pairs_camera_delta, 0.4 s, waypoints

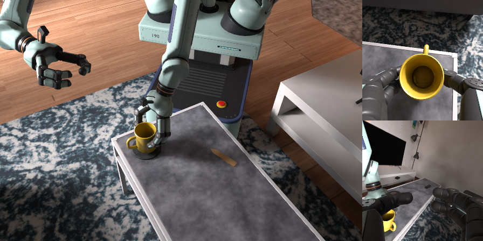R -295 -125 938, 82 51 -26, -50 43 -75, 38, tips 0 -31 159, 15 29 160, -15 29 160. L -125 53 1176, -38 83 41, -67 -56 49, 67, tips 0 45 176, 15 -44 178, -15 -45 178. Camera 1378, 2 -67 -74

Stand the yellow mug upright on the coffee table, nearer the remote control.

R: position x=+0 y=-1 z=-1 grip=+1 thumb thumb_x=+0 thumb_y=-1 thumb_z=+0 index index_x=+0 index_y=+0 index_z=+0 middle middle_x=+0 middle_y=+0 middle_z=+0 | L: position x=+0 y=-18 z=-19 rotation rx=+0.0 ry=+0.0 rz=+0.0 grip=-15 thumb thumb_x=+0 thumb_y=-23 thumb_z=-5 index index_x=+0 index_y=+18 index_z=-3 middle middle_x=+0 middle_y=+19 middle_z=-3
